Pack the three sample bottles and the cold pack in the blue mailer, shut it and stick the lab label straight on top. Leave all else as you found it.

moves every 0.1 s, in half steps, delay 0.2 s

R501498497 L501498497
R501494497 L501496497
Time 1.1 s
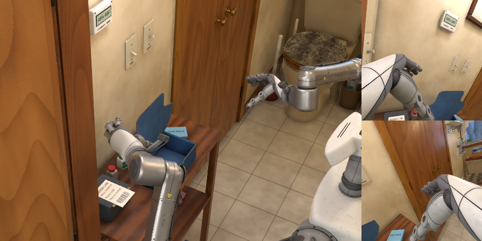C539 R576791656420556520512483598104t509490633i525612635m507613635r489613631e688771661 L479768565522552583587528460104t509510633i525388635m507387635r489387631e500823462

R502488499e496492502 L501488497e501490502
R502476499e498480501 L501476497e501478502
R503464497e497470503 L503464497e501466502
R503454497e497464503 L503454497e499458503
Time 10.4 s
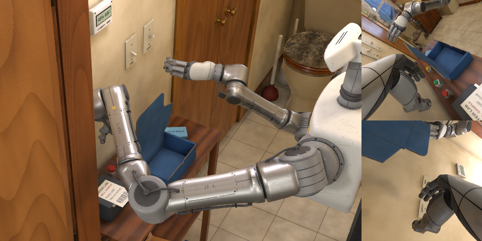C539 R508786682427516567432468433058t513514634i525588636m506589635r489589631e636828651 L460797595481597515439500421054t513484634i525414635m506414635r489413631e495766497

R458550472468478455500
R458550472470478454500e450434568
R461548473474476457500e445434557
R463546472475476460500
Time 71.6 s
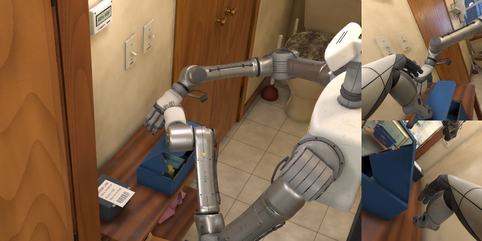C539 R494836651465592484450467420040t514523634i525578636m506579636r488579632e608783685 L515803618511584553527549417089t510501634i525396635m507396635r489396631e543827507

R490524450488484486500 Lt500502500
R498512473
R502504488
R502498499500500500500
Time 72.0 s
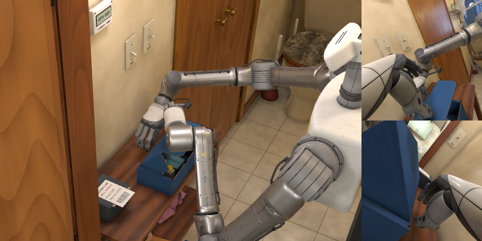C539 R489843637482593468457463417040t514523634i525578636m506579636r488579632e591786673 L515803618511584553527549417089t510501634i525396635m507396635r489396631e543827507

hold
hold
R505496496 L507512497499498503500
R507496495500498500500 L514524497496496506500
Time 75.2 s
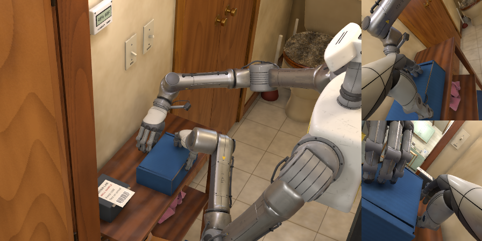C539 R490844635484593466460463416040t514523634i525580635m506579636r488579632e590787672 L522837619484598512519515403089t510501634i525395636m506396635r489396631e546828510

R501496497502500499500 L501500497i501503500m500502500r500502500
R499484498511502500500 L502484495t501496500i500505500m500506500r500505500
R497470497522504500500e503464523 L502466488500498500500t501493500i500508500m500509500r500509500
R496458495529506501500 L492458471505494502500t502490500i500509500m500510500r500510500
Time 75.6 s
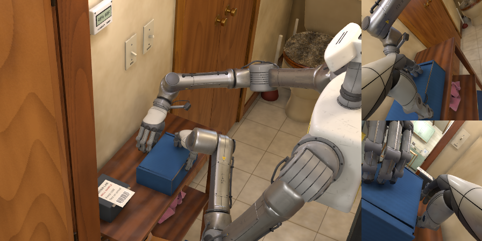C539 R490843635484593467460464416040t514523634i525579635m506579636r488579632e590787672 L522837619484598512519515403089t510501634i525396635m506397635r489397631e546828510

R496456495530506501500 L479464454510490504500t502490500i500510500m500510500r500511500
R498456494533508502500 L465472436517486506500t502490500i500511500m500511500r500511500
R498456494533508502500 L455476428522482506500t502490500i500511500m500511500r500511500
R500454496535506501500 L450482421525478509500t502490500i500511500m500511500r500511500
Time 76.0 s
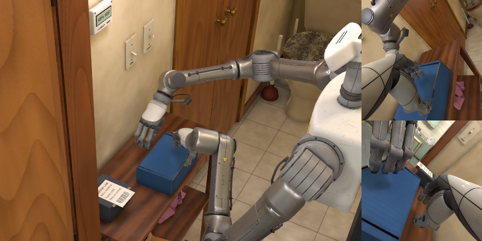C539 R489836635483598487456481412040t514523634i525579635m506579636r488579632e591779677 L519830612481597516524520405064t512490634i525409636m506410635r489410631e546829507

R503452497535506501500 L450490419526476511500t502491500i500506500m500505500r500505500
R503454497535508501500 L446502416527474513500t501497500i500505500m500505500r500505500
R503460497531508502500 L446512416529470514500t500497500i500504500
R501474497520504501500 L445520412532464515500t500501500i500501500m501500500
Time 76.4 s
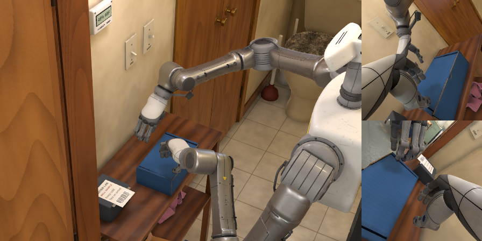C539 R489827636482598513452502413040t514523634i525579635m506579636r488579632e590768681 L508827597472591530536538415041t514478634i525420636m506421635r489421631e554832491

L444528411533462517500t500494499i500504499m500501500
L444532411534458519500t500499500i500501500
L448532415532458521500t500498500i500501500m500501500e644518534
L456530425531460524500t500494499i500504499m500502499e637512571
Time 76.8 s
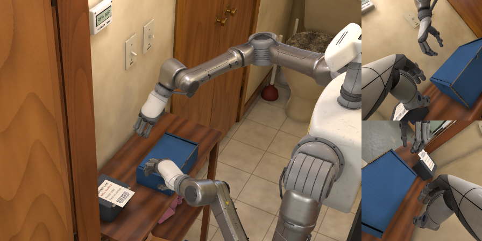C539 R488822636482595525449513415040t514523634i525579635m506579636r488579632e588763681 L496830579455580540549560437036t514475634i525424635m507423635r489423631e576836479

L465530436530464525500t500499500i500501500m500501500
L477528453525470524500i500499500
L486524467520478522500m500499501
R502498499 L495514483512486514500
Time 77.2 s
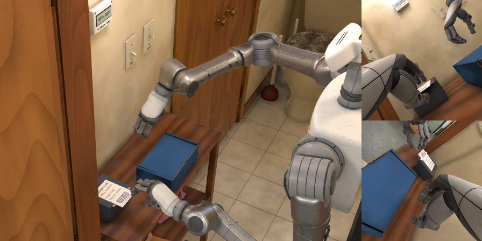C539 R488823636482595524449512415040t514523634i525579635m506579636r488579632e588763681 L486836565433562541552578466031t515472634i525426635m506424635r489423631e603839490

hold
L499500498t500501500
hold
hold
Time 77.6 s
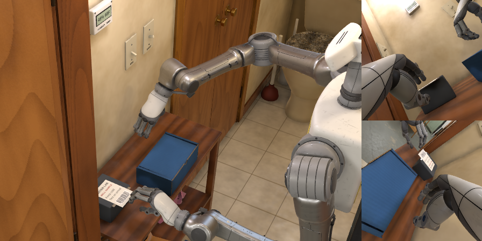C539 R489823636482595524449512415040t514523634i525579635m506579636r488579632e588763681 L484838562425553540547585475034t515474634i525424635m507424636r489423631e614837505

hold
L490498506t500497500i500502500m500504499r500503500
L476496514t501496500i500504500m500506499r500505500
L468496517m500505500r500505500
L467498515t501497500i500504500m500504500r500505500
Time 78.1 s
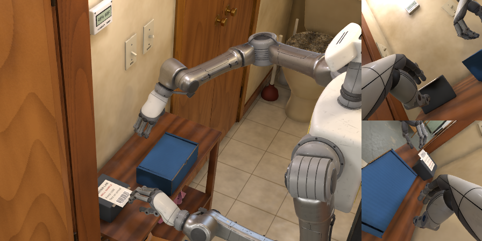C539 R489823636482595524449512415040t514523634i525579635m506579636r488579632e588763681 L484838562425553540547585475034t515474634i525425635m506424635r489424631e613837506

L471498514t500497500i500504500m500504500r500505500
L476498514i500504500m500505500r500505500
L486498508t500497500i500504500m500504500r500505500
L494498502t500497500i500504500m500504500r500505500
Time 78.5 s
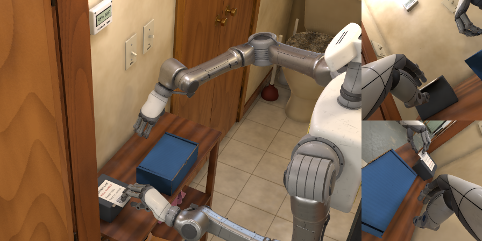C539 R488823636482595524449512415040t514523634i525579635m506579636r488579632e588763681 L477837566425553540547585475023t515470634i525430635m506431635r489431631e606838509

Lt501497500i500504500m500505500r500505500
Lt501497500i500504500r500505500
Lt501496500i500504500m500505500r500505500
Li500504500m500505500r500505500
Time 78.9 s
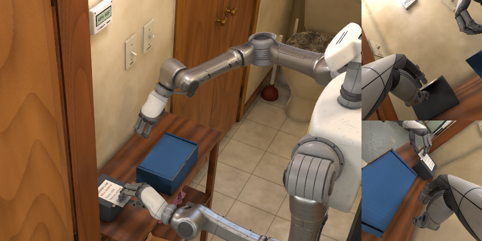C539 R489823636482595524449512415040t514523634i525579635m506579636r488579632e588763681 L475837567425553540547585475015t516467634i525435635m506437635r489437631e604839510

Lt501496500i500505500m500505500r500504500
Li500505500m500500499
Lt501496500i500505500m500499499
Li500501500
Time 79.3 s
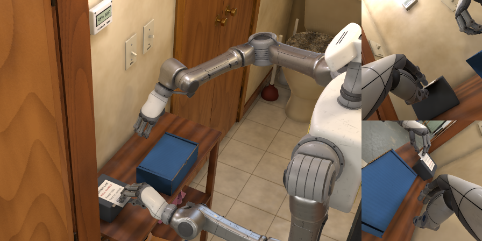C539 R489823636482595524449512415040t514523634i525579635m506579636r488579632e588763681 L475837567425553540547585475006t516462634i525440635m507441636r489443632e604839510

Lt501496500
Lt501495500i499500499
L500484500t500495499i499505499m500501500r500502499
L500462500t501491496i498509497m500502499
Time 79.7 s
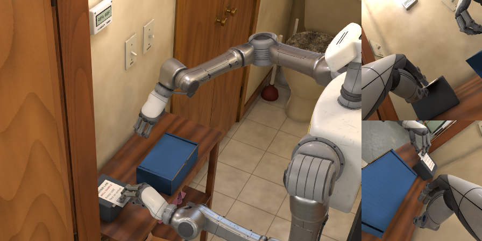C539 R489823636482595524449512415040t514523634i525579635m506579636r488579632e588763681 L475837567425553540547585475004t517461635i525441636m507440635r489443632e604839510

L500442500t501487494i498511496m500504498r500503499
L502434499t501488496e473504472
L504430498t500490497e463506461
L504430500t500490497e458504461
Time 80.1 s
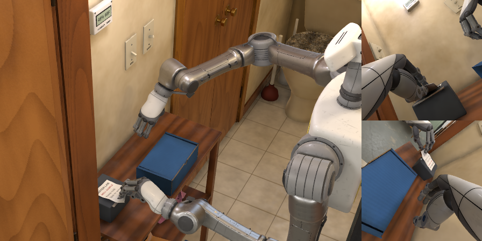C539 R488823636482595524449512415040t514523634i525579635m506579636r488579632e588763681 L474830567425553540547585475000t518456633i524445635m507442634r489446631e602839508

L511434511t500491496
L522440528500500500500t499491496
L539456547499500498500t499491497e495500519
L552472563497498499500t499491497i499507498e503500523
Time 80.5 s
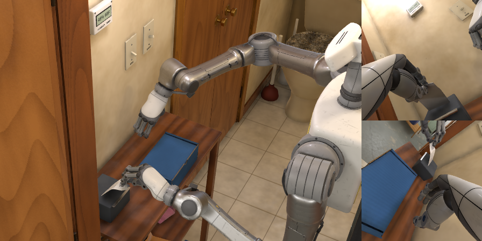C539 R488823636482595524449512415040t514523634i525579635m506579636r488579632e588763681 L476816569425554540548584475000t518456633i525445635m507442634r489446631e596840501

L557484570499498498500t499490497e505500522
L557490572498500496500t499491497m499503499e498498516
L557492572498500496500t499490497e484500509
L559492571t499490497e471500503
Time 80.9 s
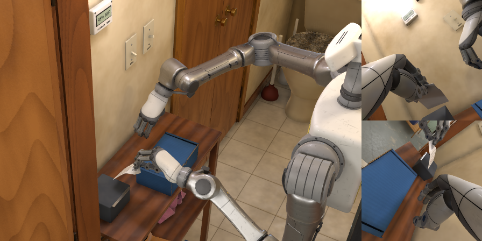C539 R489823636482595524449512415040t514523634i525579635m506579636r488579632e588763681 L486811582426555538549583475000t518456633i525445635m507442634r489446631e596840505

L557492572499500498500t499490496m500503499e455502501
L557492572498500496500t499489496i498507497m500504499e443498504
L554498569t499490496e439496510
L549506566500500500500t498490496e443494513
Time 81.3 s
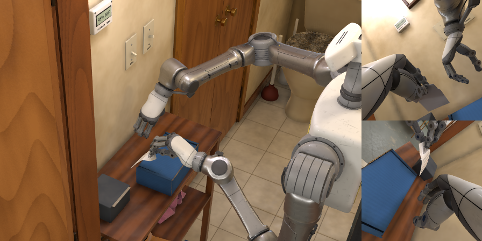C539 R489823636482595524449512415040t514523634i525579635m506579636r488579632e588763681 L499809599426557536551582475000t518456633i525445635m506442634r489446631e589840507

L543516562501500502500t498489496e441494513
L537522558504500505500t498489496m500503498e435492511
L530526553504500505500t498489496e438490512
L525524546502502506500t498489496e446488516
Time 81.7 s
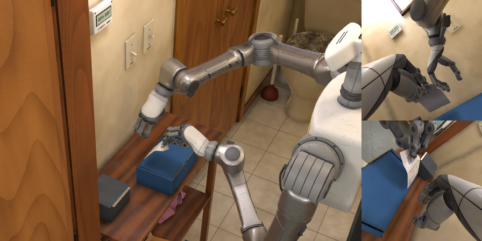C539 R489823636482595524449512415040t514523634i525579635m506579636r488579632e588763681 L508812612425556536550583476000t517456633i525445635m506443635r489446631e578838509

L517516530502502504500t498489496e464492513
Lt498490496e483496507
L503500501t497490497
Lt497494498i499505498m500502499
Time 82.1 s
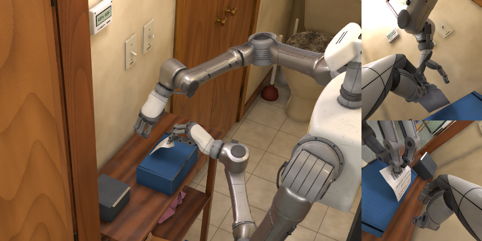C539 R489823636482595524449512415040t514523634i525579635m506579636r488579632e588763681 L511816619423553537548585477000t517456633i525445635m506443634r489446631e571837511

Lt497494498
L499504498504502498500t497494498
L497510497511502495500t496494498
L500518496511502495500t496494498
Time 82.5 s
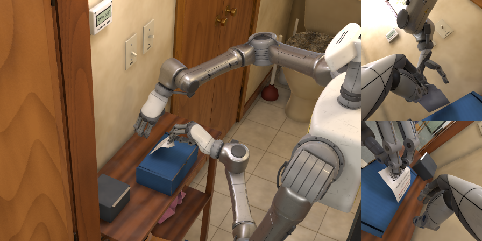C539 R489823636482595524449512415040t514523634i525579635m506579636r488579632e588763681 L511816619424553537548585477000t517457634i525445635m506443634r489446631e571837511

L506522493t496493498
L513524490t496493498i499504499
L516524491t496493498
R514506492 L518524491t496494498
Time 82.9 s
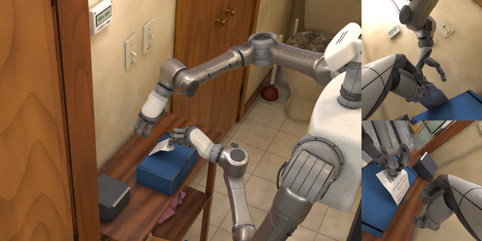C539 R489823636482595524449512415040t514523634i525579635m506579636r488579632e588763681 L512820619426553541549585481000t517457634i525445635m506443634r489446631e571837509

R528516484 L516526491t496494498
R541524479e519514510 L514526492t496494498
R543526478 L512526493t496493498
R537528480 L512528493t496493498
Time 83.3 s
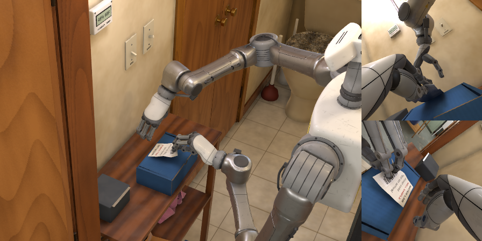C539 R492825635482595524449512415040t514523634i525579635m506579636r488579632e589765682 L515826617426552541549585481000t517457634i525445636m506443634r489446631e573838506

R528528484 L510528494t496493497i499506498m500503499
R519526488 L507520495t496493497
R510524494 Lt496493497
R505516496 Lt496492498
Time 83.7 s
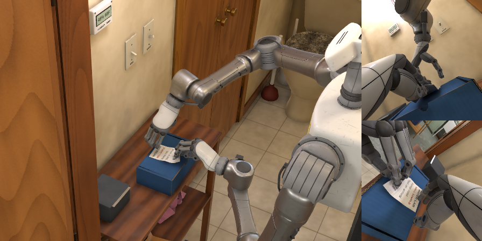C539 R499831631482595524449512415040t514523634i525579635m506579636r488579632e594768684 L517831616426552541549585481000t517457634i526445636m506443634r489446631e574838504

R504510498 Lt496492498i498504499
Lt496492497
Lt496492497i498505498
Ri502502501 Lt496492497i499506498m500503499
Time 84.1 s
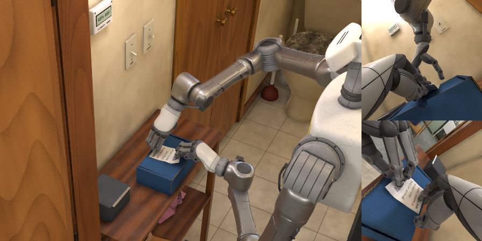C539 R499833631482595524449511415039t514523634i524577635m506579636r488579632e595770684 L517832616426553541549585481000t517457634i525445636m506443634r489446631e574838504

Lt496491497
Ri502503501 Lt496491497
L498498496t496491497
Lt497491497i498505498
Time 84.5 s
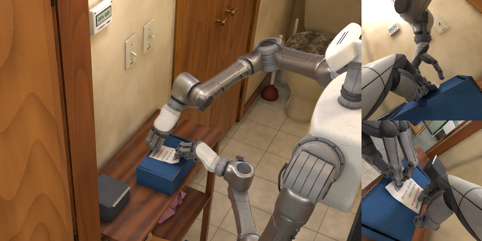C539 R499833631482595523449511415039t514523634i524577635m506579636r488579632e595770684 L517832616426553541549585481000t517457634i526446636m507444635r489446631e574838504

Ri502504501 Lt496491497r500501499
Lt496489496i498506498m500503498
Lt497488496i498507498m499504498
Lt498492497i499505498m500502498r500501500
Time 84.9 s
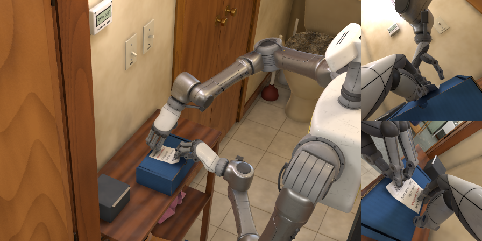C539 R499833631482595523449511415039t514523634i524578635m506579636r488579632e595770684 L517832616426553541549585481000t517457634i525445636m507444635r489446631e574838504

Lt499498500i500501500m500501500r500501500
Ri502504502 Lt500501500i500499500m500499500r500499500
hold
Ri502505501 Lt500502500i500499500m500499500r500498500
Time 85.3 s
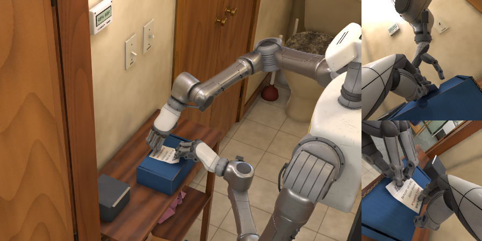C539 R499833631482595523449511415039t514523634i525578635m506579636r488579632e595770684 L517832616426553541549585481000t517457634i526445636m507443635r489446631e574838504

Li500499500m500498500r500498500
Lt499505500i500496500m500496500r500496500
Lt499509500i500487501m500492500r500491500
Ri502506501 Lt498512500i500488500m500492501r500491500
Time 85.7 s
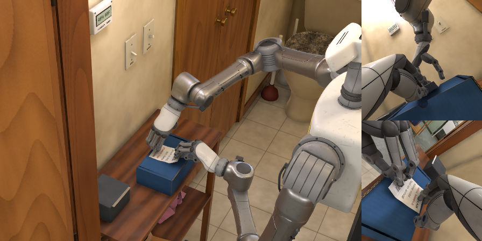C539 R499833631482595523449511415039t514523634i525578635m506579636r488579632e595770684 L517832616426553541549585481000t517459634i525444636m507442634r489444631e574838504

Lt498510500i499493500m500494501r500492501
Lt499508500i499499499
hold
Lt499504500r500499500
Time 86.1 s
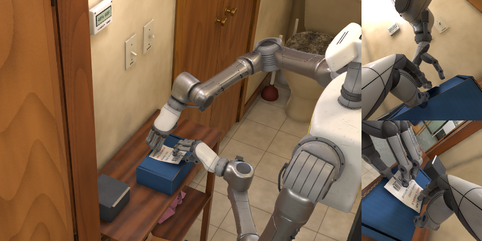C539 R499833631482595523449511415039t514523634i525578635m506579636r488579632e595770684 L517832616426553541549585481021t515469634i525432636m507433635r489433631e574838504

L505500496
hold
L507498495t499503501
Ri501506501 L507498495
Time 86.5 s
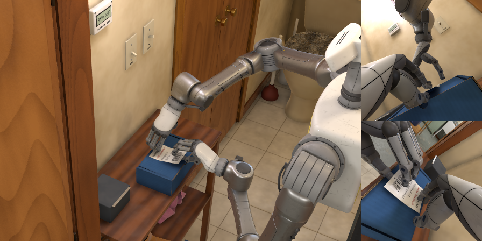C539 R499833631482596523449511415039t514523634i525578635m506579636r488579632e595770684 L517832616425552541549585481021t515470633i524433635m507433635r489432631e574838504

Ri501507501 L508498494
Lt500502501
L507498495
L507498495t500501500
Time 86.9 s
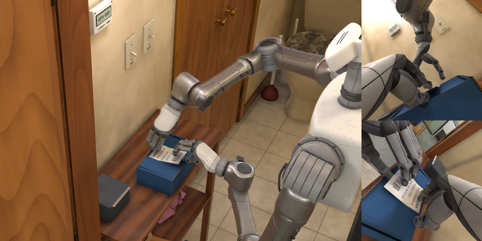C539 R500833631482596523449511415039t514523634i525578635m506579636r488579632e595770684 L518832616425552541549585481021t515470634i524433635m507433635r489432631e574838504

Lt500501500
Lt500499500
Lt500497500
Lt501496500
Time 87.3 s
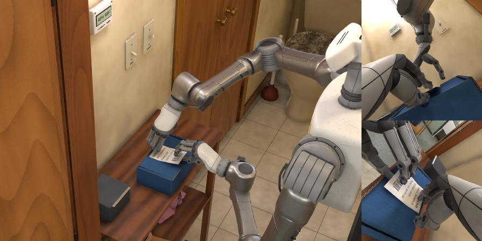C539 R500832631482595523449511415040t514523634i525578635m506579636r488579632e595770684 L519831615425552541549585481022t515471635i524433635m507433635r489432631e575838503

hold
hold
L512498493
L526496485498500501500
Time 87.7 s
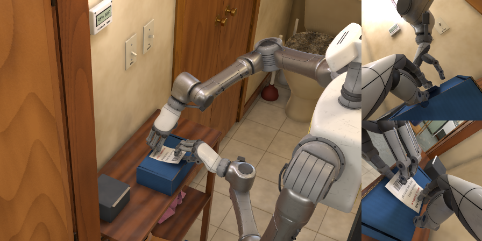C539 R500833631482596523449511415040t514523634i525578635m506579636r488579632e595770684 L519832615426553541549585481018t516467635i524433635m507433635r489432631e575838503

L540500477496500502500
L548508474496498502500e523502478
L541524479496498502500
L525540492
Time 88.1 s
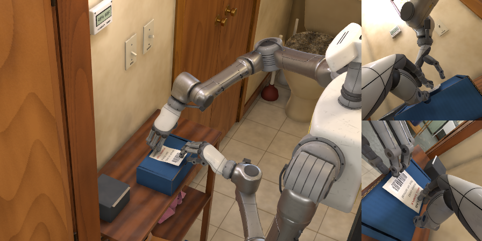C539 R500833631482596523449511415040t514523634i525578635m506579636r488579632e595770684 L524832612425553540549585480018t516467635i524433635m507433635r489432631e578839501

Ri501507501 L512552502496500502500
L505554507496500502500
R506508498 L500548506496500502500
R510506494 L494538507
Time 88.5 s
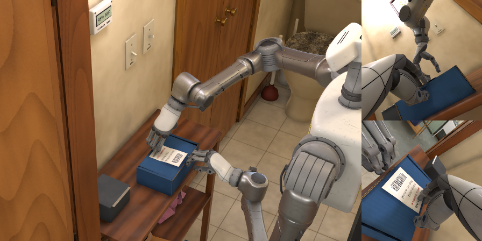C539 R500833631482596523449511415040t514523634i525578635m506579636r488579632e595770684 L529840611424553538548585478018t516467635i524433635m507433635r489432631e580839498

R521506489 L495524504
R534506482i502507500
R547506477i502506500
R556508473i502504500
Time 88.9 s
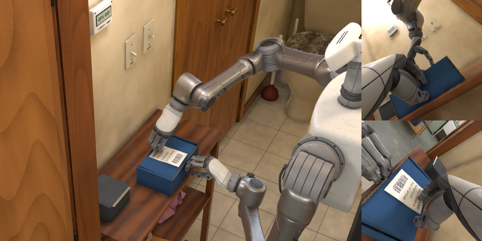C539 R502832630482595524449511415041t514523634i524581636m506579636r488579632e596770684 L528847612424553538547585477018t516467635i524433635m507433635r489432631e579839500

R560508471i502502501
R561510471i502500501
R556508473i501499501
R548508476i501499500
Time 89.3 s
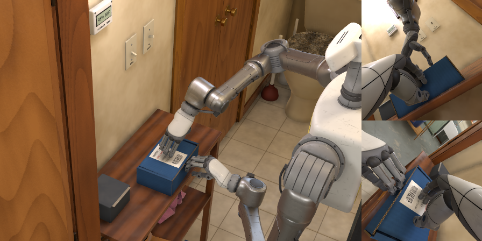C539 R513833624481595524449511415042t514523634i525583636m506579636r488579632e602773686 L529847612424553538548585477018t516467635i524433635m507433635r489432631e579839500

R522498485i501500500 L499500498
R488482496i501500500
R447472509i500499500
R420470520i499498500
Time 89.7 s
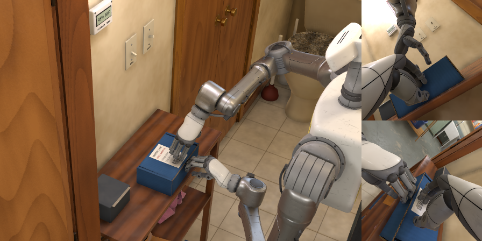C539 R519833621482595524449512415041t514523634i526581636m506579636r488579632e606776688 L529847612424553538548585477018t516467635i524433635m507433635r489432631e579839500

R403488522 Li501499500
R401508521
R425522513
R464526506 Lm500499500
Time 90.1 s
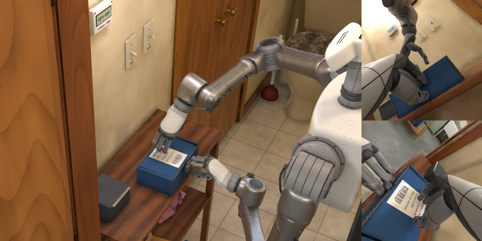C539 R503829625483596524449512415040t514523634i525579636m506579636r488579632e596770684 L528847612424553538548585477018t516467635i525433635m507433635r489432631e579839500

R497516499
R517506493
R530506488
R540506481
